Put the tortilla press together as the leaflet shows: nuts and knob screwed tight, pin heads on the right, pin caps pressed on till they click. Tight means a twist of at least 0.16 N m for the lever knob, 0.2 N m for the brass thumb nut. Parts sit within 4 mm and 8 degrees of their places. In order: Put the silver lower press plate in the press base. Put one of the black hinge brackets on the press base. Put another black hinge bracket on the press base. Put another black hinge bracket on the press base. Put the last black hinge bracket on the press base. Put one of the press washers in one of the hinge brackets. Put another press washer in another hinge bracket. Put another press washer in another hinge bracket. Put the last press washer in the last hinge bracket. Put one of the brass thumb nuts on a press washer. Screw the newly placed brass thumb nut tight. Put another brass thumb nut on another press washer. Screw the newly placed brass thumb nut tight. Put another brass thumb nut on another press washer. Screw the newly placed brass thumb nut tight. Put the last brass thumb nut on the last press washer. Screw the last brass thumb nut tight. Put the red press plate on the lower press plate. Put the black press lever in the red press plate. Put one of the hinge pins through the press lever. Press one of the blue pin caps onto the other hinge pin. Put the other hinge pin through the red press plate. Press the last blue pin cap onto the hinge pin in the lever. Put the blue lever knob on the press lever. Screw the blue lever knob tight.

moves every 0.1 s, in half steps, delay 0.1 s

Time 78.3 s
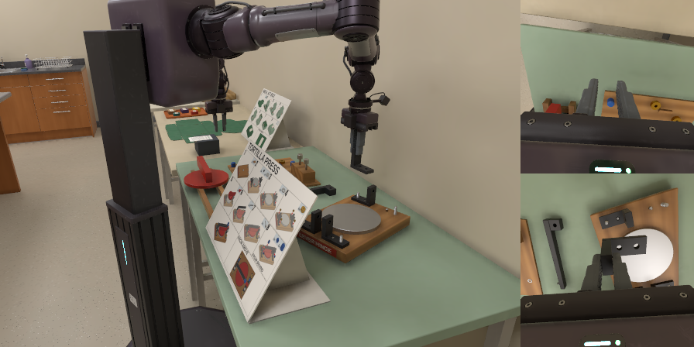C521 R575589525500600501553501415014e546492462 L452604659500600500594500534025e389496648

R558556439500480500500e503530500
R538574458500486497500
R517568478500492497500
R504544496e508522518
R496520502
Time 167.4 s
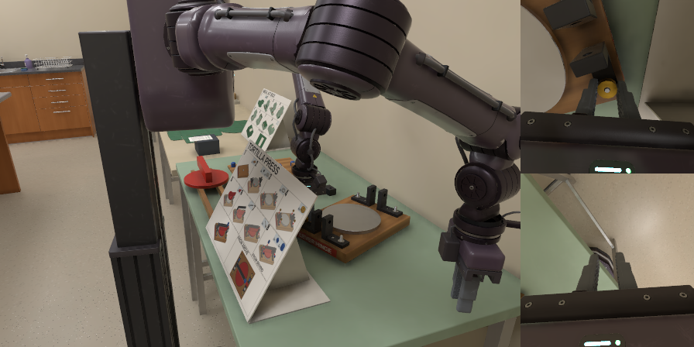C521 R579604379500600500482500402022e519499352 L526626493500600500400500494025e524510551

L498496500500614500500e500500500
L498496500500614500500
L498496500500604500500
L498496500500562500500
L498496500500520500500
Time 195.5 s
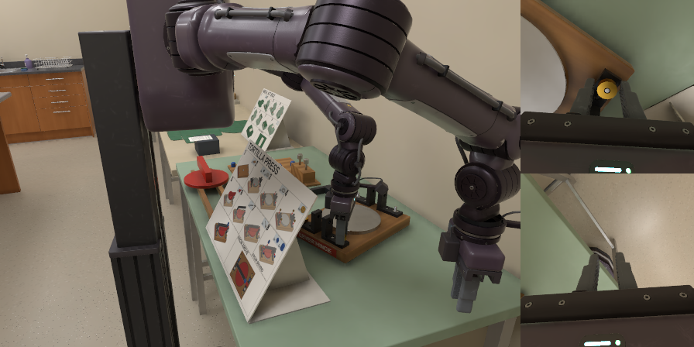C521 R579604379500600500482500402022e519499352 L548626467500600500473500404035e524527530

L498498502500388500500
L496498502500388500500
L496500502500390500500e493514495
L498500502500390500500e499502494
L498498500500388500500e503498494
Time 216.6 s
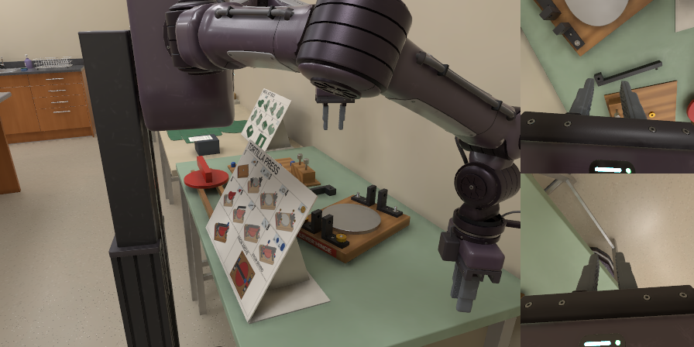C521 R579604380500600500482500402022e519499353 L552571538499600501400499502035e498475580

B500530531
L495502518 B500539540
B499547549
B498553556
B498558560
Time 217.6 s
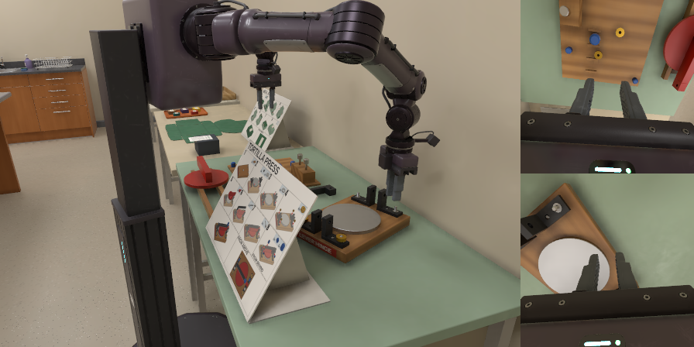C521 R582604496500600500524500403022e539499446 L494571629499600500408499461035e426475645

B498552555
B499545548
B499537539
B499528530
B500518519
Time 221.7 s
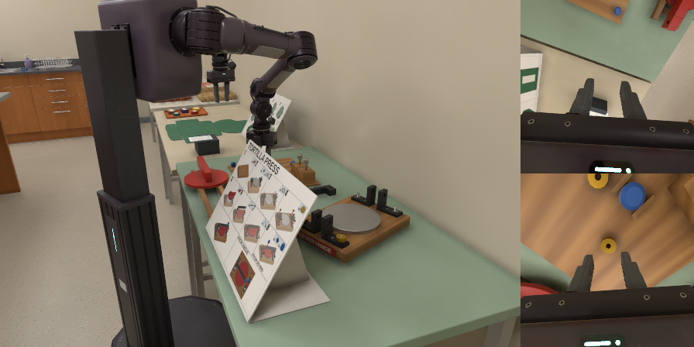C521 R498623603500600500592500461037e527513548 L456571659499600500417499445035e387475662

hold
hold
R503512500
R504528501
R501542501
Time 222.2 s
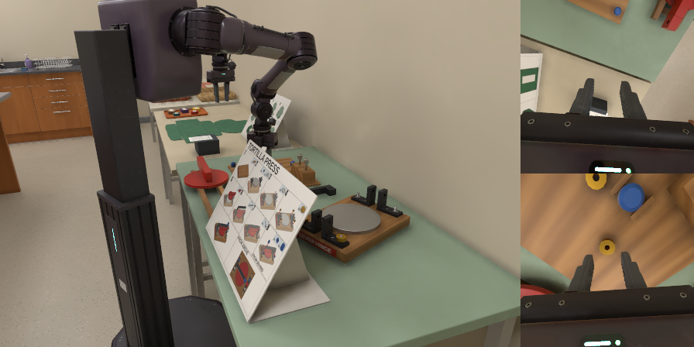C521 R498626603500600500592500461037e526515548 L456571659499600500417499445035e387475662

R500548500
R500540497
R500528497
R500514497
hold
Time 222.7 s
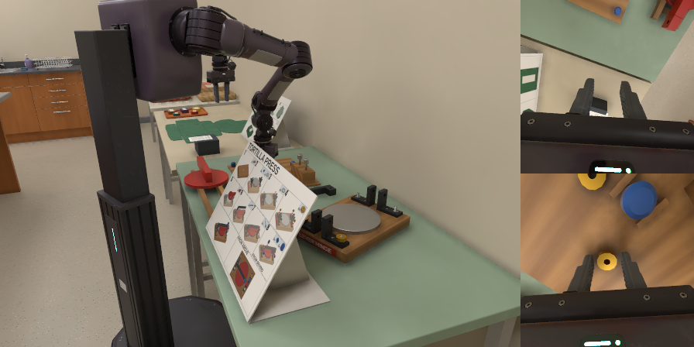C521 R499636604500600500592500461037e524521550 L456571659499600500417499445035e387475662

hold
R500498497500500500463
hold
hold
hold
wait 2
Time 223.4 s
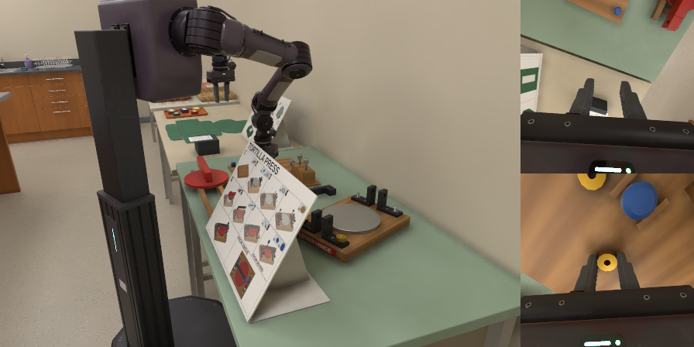C521 R499635604500600500592500461025e524521550 L456571659499600500417499445035e387475662

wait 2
R500482497
R500462497
R500448497
R503446494
R519458479500498500500
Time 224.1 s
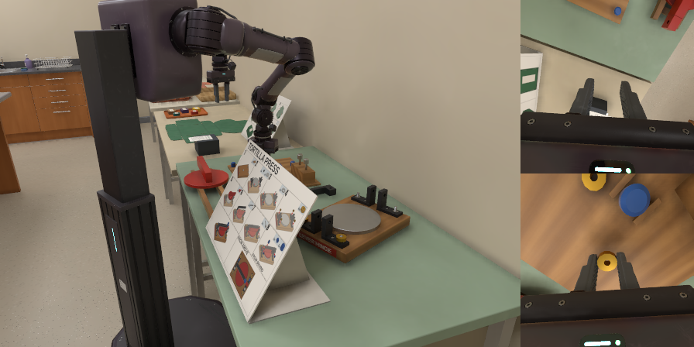C521 R499627604500600500592500461025e527515548 L456571659499600500417499445035e387475662

R540476458500494500500
R563488436500488500500
R579492421500482500500
R586494410499478501500e530470419
R586492410499476501500e524466417
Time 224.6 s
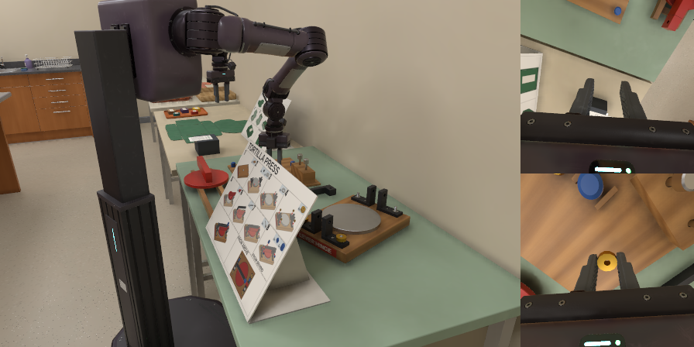C521 R512622591501600500595499470025e534510534 L456571659499600500417499445035e387475662

R586492413500476500500e516482413
R585494415500478500500e509494412
R586494413500478500500e502500411
R586492413500476500500e497496419
R586494410500476500500
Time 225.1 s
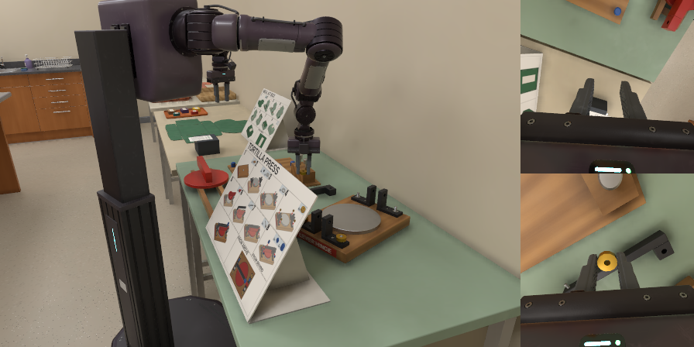C521 R537621568500600500600500491025e538505509 L456571659499600500417499445035e387475662

R586492413500476500500e489498434
R585492415500476500500
R585492415499476499500
R581492419500480497500
R574494427500486500500
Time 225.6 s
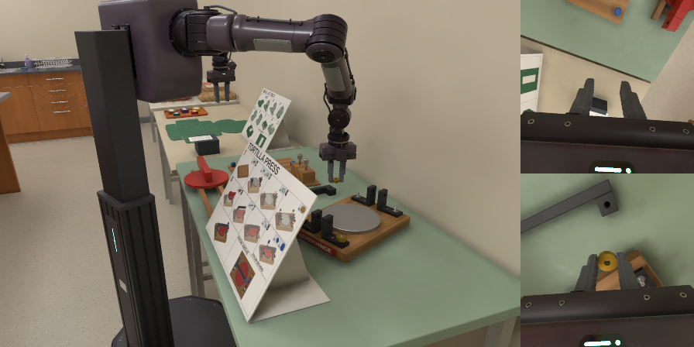C521 R564619542500600500599500516025e535503489 L457571659499600500417499445035e387475662

R556494443500492500500
R535494464
R516496482
hold
hold
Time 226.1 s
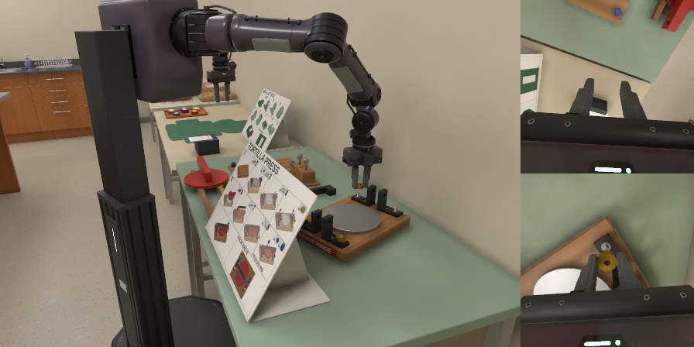C521 R576618531500600500598500521025e535503487 L457571659499600500417499445035e387475662

hold
R496498499500498500500
hold
R496500502
R495502503
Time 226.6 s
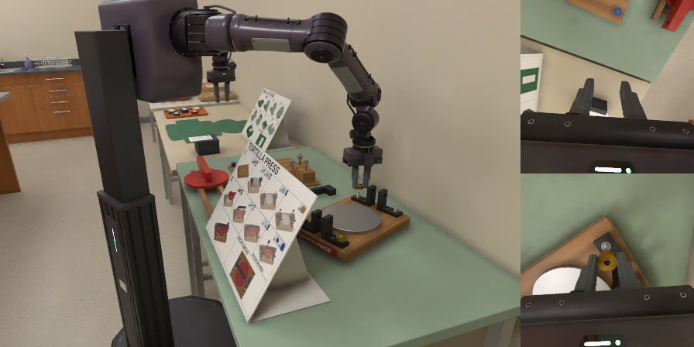C521 R575618531500600500598500522025e535503487 L457571659499600500417499445035e387475662

R495506503
R495508503
R496506502
R496506502
R496508502
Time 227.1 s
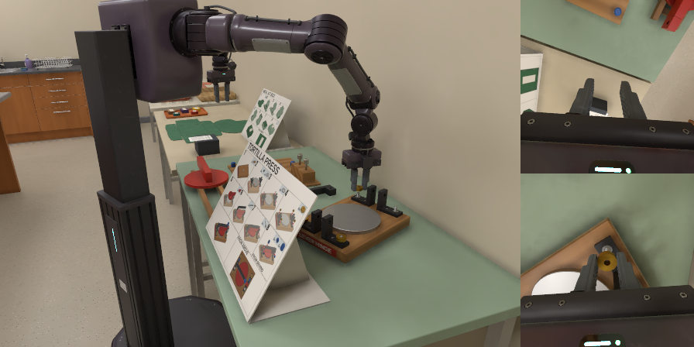C521 R575621532500600500598500522025e535504489 L457571659499600500417499445035e387475662

R496508502
R497508500
R497508500
R497508500
R497508500
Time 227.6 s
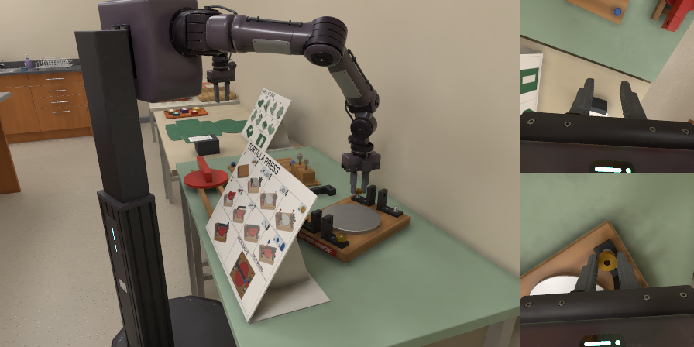C521 R575624532500600500598500522025e536506490 L457571659499600500417499445035e387475662

R497508500
R497506500
R497498500
hold
hold
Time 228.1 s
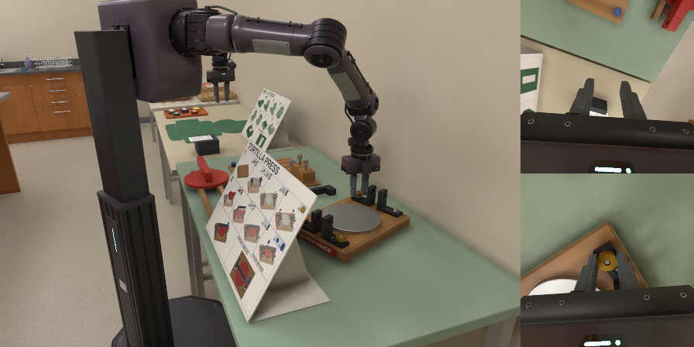C521 R575625532500600500598500522025e536506491 L456571659499600500417499445035e387475662

hold
hold
hold
R496498499500546500500
R496498499500592500500
R496498499500608500500
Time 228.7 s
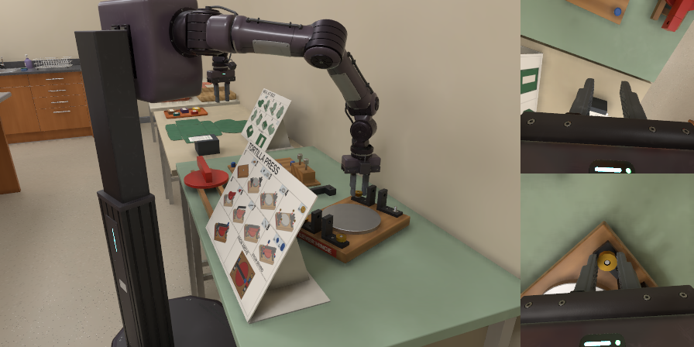C521 R575625532500600500599500488025e535507490 L457571659499600500417499445035e387475662

R496496499500608500500
R496496499500608500500
R496496499500608500500
R496496499500608500500
R496496499500608500500e500508503
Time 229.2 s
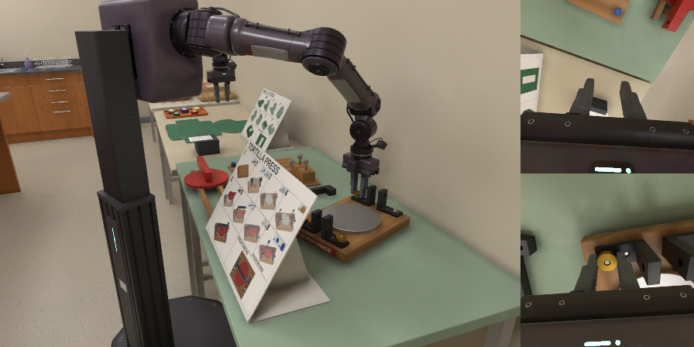C521 R575625533500600500550500413025e534511487 L457571659499600500417499445035e387475662

R496496499500608500500
R496496499500608500500
R496496499500608500500
R496496499500608500500
R496496499500608500500
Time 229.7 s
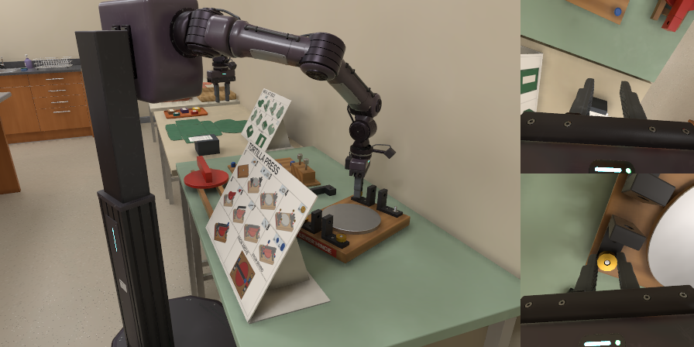C521 R575625533500600500452501413025e533513486 L457571659499600500417499445035e387475662

R496496499500608500500
R496496499500608500500e500508506
R496496499500608500500
R496496499500608500500
R496496499500610500500
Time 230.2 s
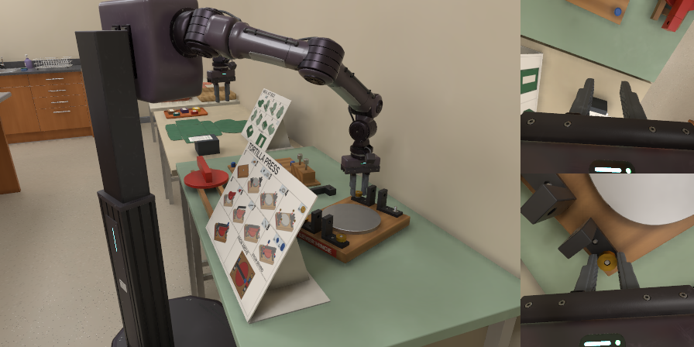C521 R575625533501600500400501507025e532516485 L457571659499600500417499445035e387475662

R496496499500608500500
R496496499500608500500
R496496499500608500500e499506504
R496496499500608500500
R496496499500608500500
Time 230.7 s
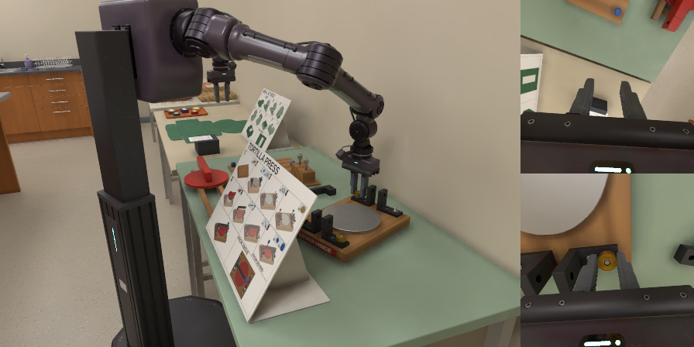C521 R575625533500600500455500589025e531519484 L457571659499600500417499445035e387475662

R496496499500600500500
R496496499500562500500
R496496499500522500500
hold
hold
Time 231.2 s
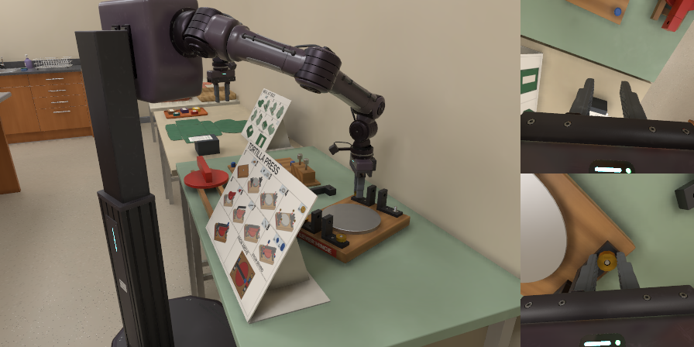C521 R575625533500600500502500600025e530521484 L457571659499600500417499445035e387475662

R496496499500498500510
hold
hold
hold
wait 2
R497498503500476500500
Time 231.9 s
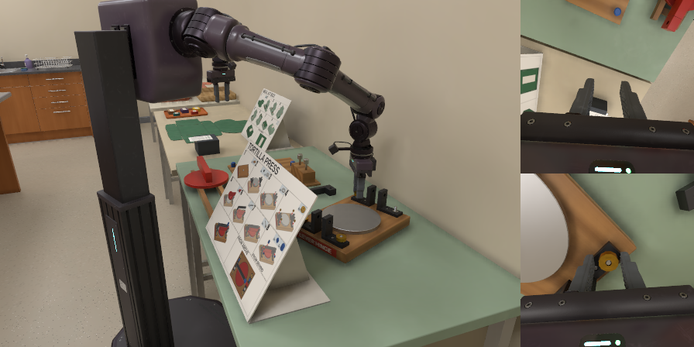C521 R575625532500600500502500600035e530520484 L456571659499600500417499445035e387475662

R497498500500430500500
R497500500500398500500
R497500500500390500500e508490512
R497500500500390500500
R497500500500390500500
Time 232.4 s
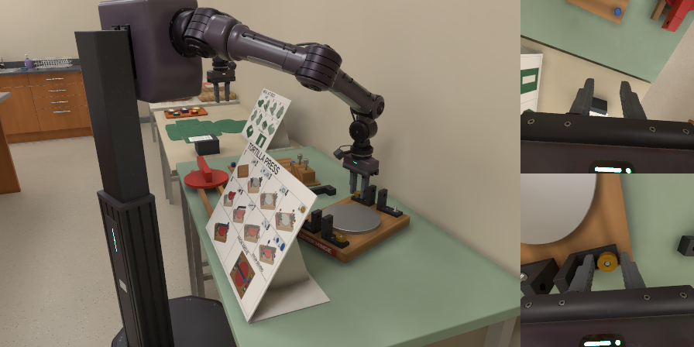C521 R575626533500600500431500573035e532518485 L457571659499600500417499445035e387475662

R496500499500388500500
R497498500500388500500
R497496500501390499500
R497498500501390499500e506486508
R499498499500390500500
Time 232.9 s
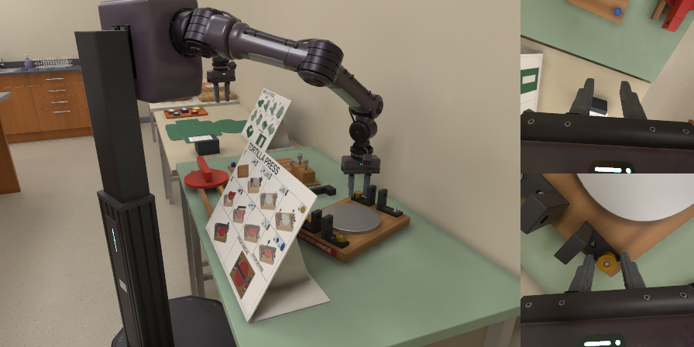C521 R575626533500600500403500476035e532515486 L457571659499600500417499445035e387475662

R497496500500388500500
R496498499500388500500
R497498500500390500500
R497498500500390500500
R497496500501390499500e506486511
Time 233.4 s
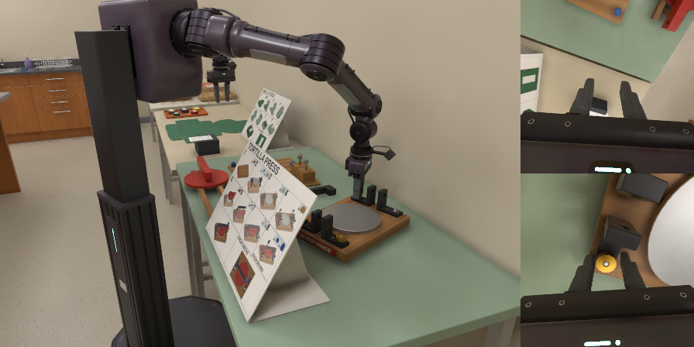C521 R575626532500600500463500407035e533514487 L457571659499600500417499445035e387475662

R497498500501390499500
R497498500500390500500
R496498499500388500500
R497496500501388499500
R497498500501390499500
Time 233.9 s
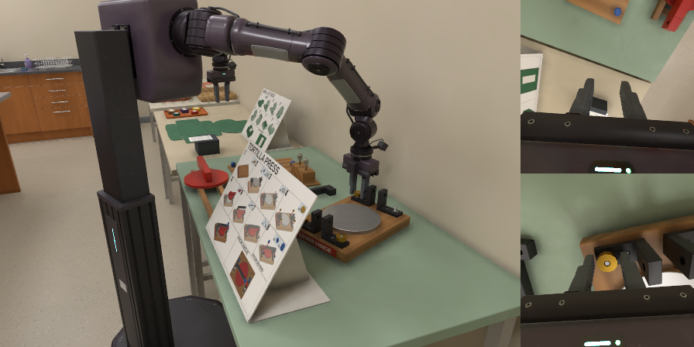C521 R574626532500600500571500430035e535510489 L457571659499600500417499445035e387475662

R497498500500390500500e510486522
R497498500500390500500
R497496500500388500500
R497498500500414500465
R497496500500460500500
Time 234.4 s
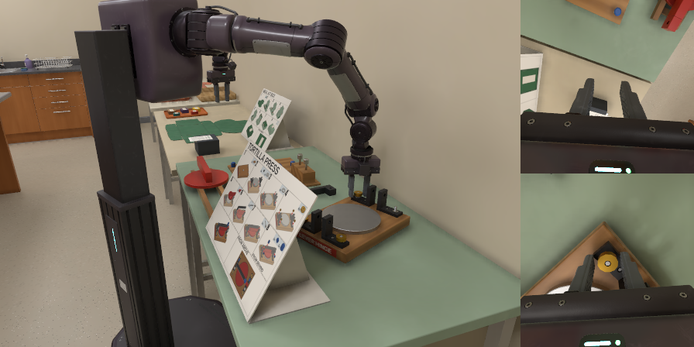C521 R575626533500600500597500525035e536506491 L457571659499600500417499445035e387475662

hold
hold
hold
hold
R497498497500524500500
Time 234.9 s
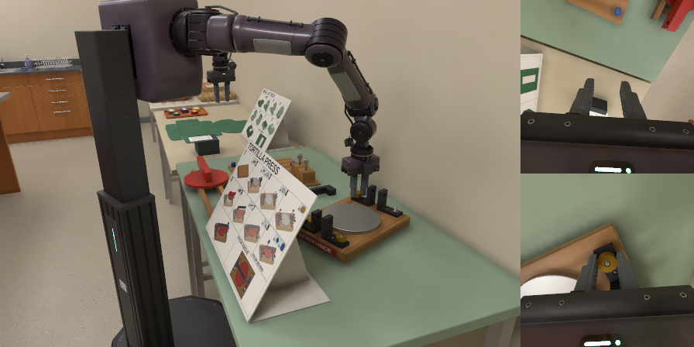C521 R575626533500600500594500534025e536506491 L457571659499600500417499445035e387475662

R497498497500568500500
R497498497500598500500
R497498497500606500500
R496498499500608500500
R496498499500606500500
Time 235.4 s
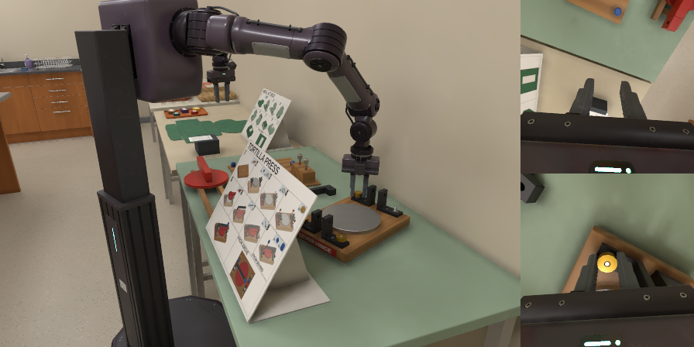C521 R575626533500600501588500452025e535509489 L457571659499600500417499445035e387475662

R496498499500606500500
R496498499499608501500
R496498499499606501500
R496498499500606500500
R496498499500608500500
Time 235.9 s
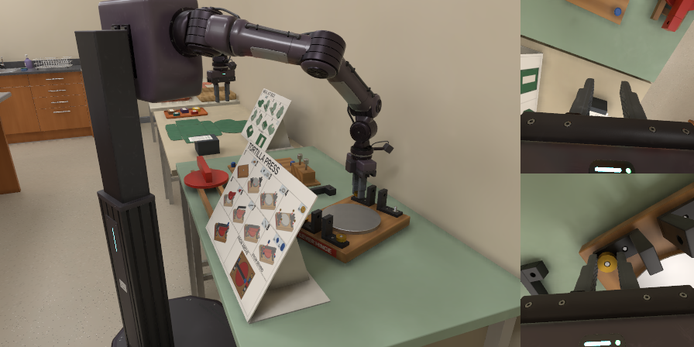C521 R575626533500600500516500401025e534512487 L457571659499600500417499445035e387475662

R496498499500608500500e502508507
R496498499500606500500
R496498499499606501500
R496498499499606501500
R496498499500606500500
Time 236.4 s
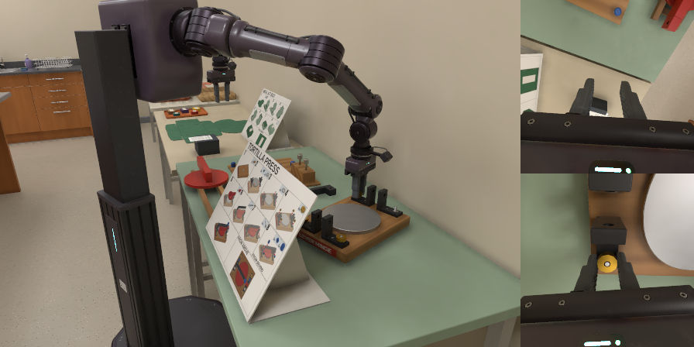C521 R575626533500600500418500443025e532515486 L457571659499600500417499445035e387475662

R496498499500606500500
R496498499499608501500
R496498499499608501500
R496498499500608500500e500508506
R496498499500606500500
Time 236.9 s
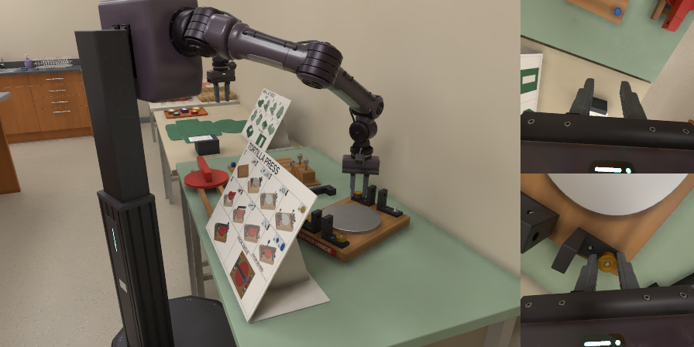C521 R575626533500600500405500531025e531518485 L457571659499600500417499445035e387475662

R496498499500608500500
R496498499500608500500
R496498499500606500500
R496498499500606500500
R496496499500608500500
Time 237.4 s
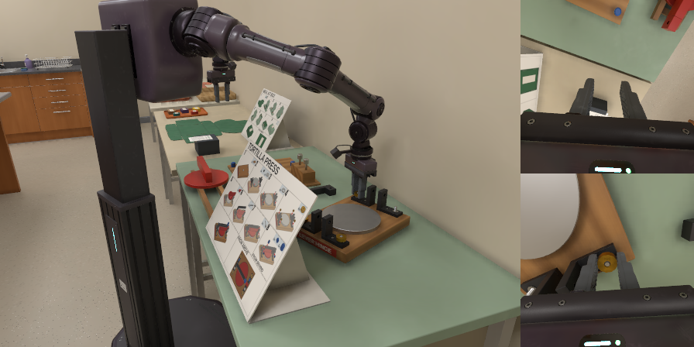C521 R575626533500600500476500597025e530520484 L457571659499600500417499445035e387475662

R496496499500582500500e502506507
R496496499500538500500
R496496499500510500500
hold
hold
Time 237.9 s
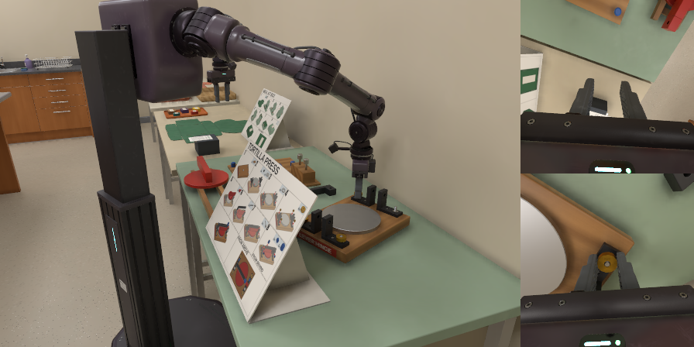C521 R575626533500600500525500597025e530522484 L457571659499600500417499445035e387475662

R497496497500498500510
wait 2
R497496497500500500500
hold
R497498503
R499498504500472500500
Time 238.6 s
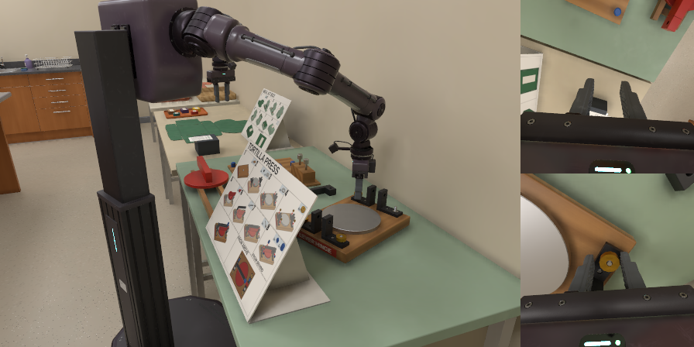C521 R574626532500600500525500597035e530522484 L457571658499600500417499445035e387475662

R497498503500426500500
R497498500501396499500
R496498499501388499500
R497496500500386500500
R499496499500386500500e509488514
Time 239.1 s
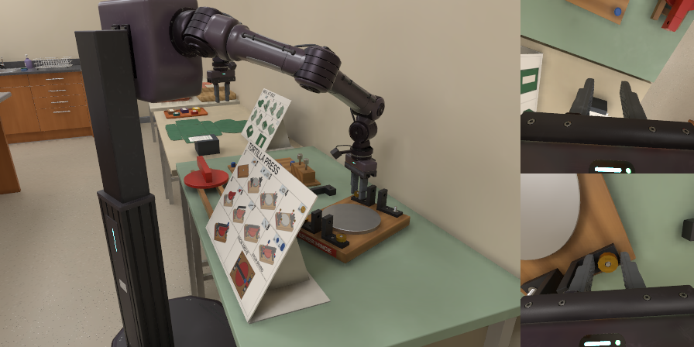C521 R574626533500600500448500585035e531520484 L457571659499600500417499445035e387475662

R497498500500386500500
R497498500500386500500
R497498500500386500500
R497498500501386499500
R497498500501386499500
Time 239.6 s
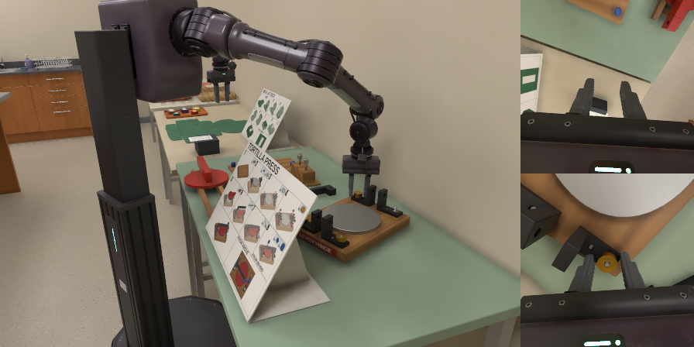C521 R575626533500600500400500493035e532517485 L457571659499600500417499445035e387475662

R497498497499386499500
R497496500499386499500e508486512
R496498502500386500500
R499496501500386500500
R497498500500386500500
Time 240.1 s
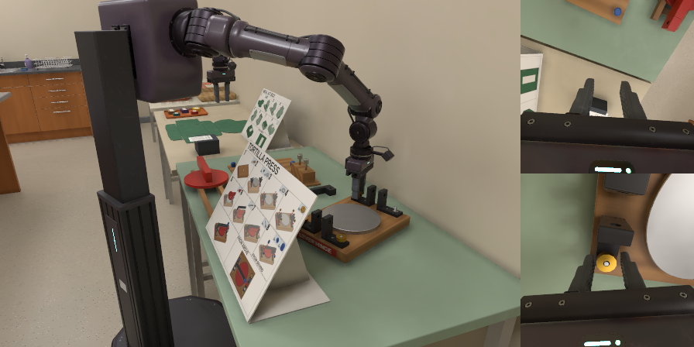C521 R575626533500600500460500408035e533514487 L457571659499600500417499445035e387475662

R497498500501386499500
R496498499501384499500
R499496499500386500500e508486515
R497498500500386500500
R499498501500384500500
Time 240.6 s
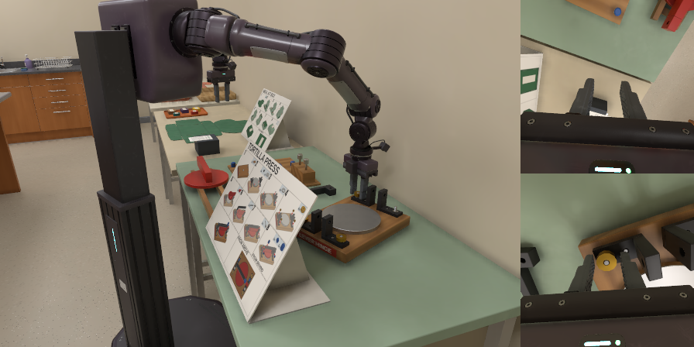C521 R575626532500600500563500422035e534510488 L457571659499600500417499445035e387475662

R497498500500386500500
R496496499500386500500
R496498499500386500500
R497498500500412500465e505490515
R497498500500458500500
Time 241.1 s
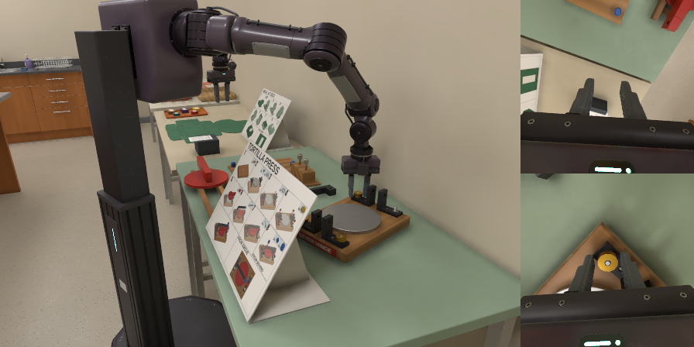C521 R575626532500600500598500518035e535507490 L457571659499600500417499445035e387475662

hold
hold
hold
hold
hold
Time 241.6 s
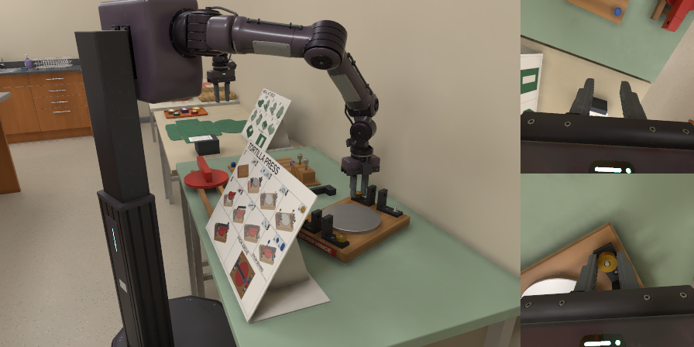C521 R575626533500600500596500528025e536507491 L457571659499600500417499445035e387475662

hold
R496496499500526500500
R496496499500572500500
R496496499500604500500
R496496499500614500500
R496496499500614500500e499510501
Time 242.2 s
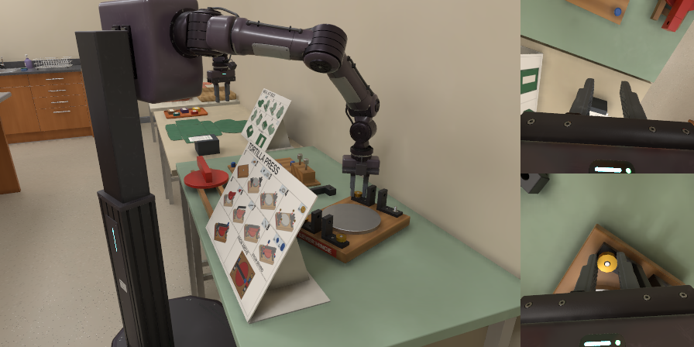C521 R575626533500600500596500471025e535509489 L457571659499600500417499445035e387475662

R496496499500616500500
R496496499500616500500
R496496499500614500500
R496496499500614500500
R496496499500616500500
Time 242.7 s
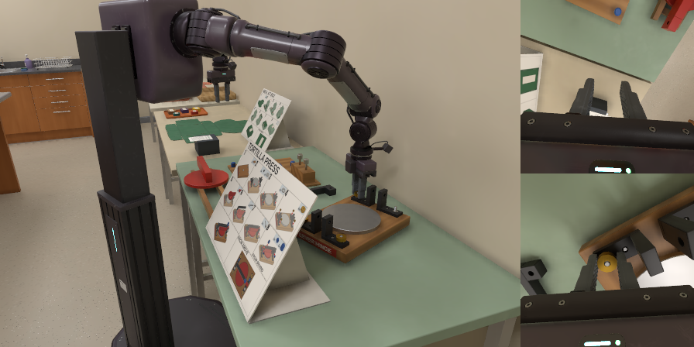C521 R575626533500600500507500400025e534513487 L457571659499600500417499445035e387475662

R496496499500616500500e499510504
R496496499500614500500
R496496499500614500500
R496496499500614500500
R496496499500616500500
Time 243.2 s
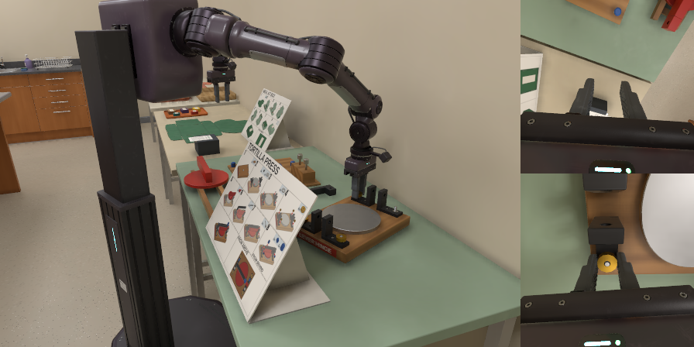C521 R575626533500600500421500439025e533515486 L457571659499600500417499445035e387475662

R496496499500616500500
R496496499500614500500e500508506
R496496499500614500500
R496496499500616500500
R496496499500614500500
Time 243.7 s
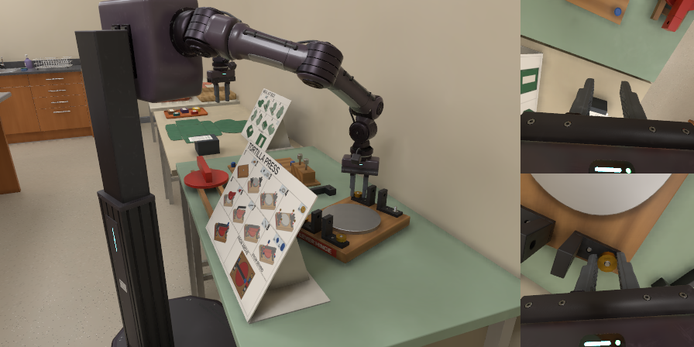C521 R575626533500600500410500543025e532518485 L457571659499600500417499445035e387475662

R496496499500614500500
R496496499500616500500
R496496499500616500500e500508506
R496496499500614500500
R496494499500588500500
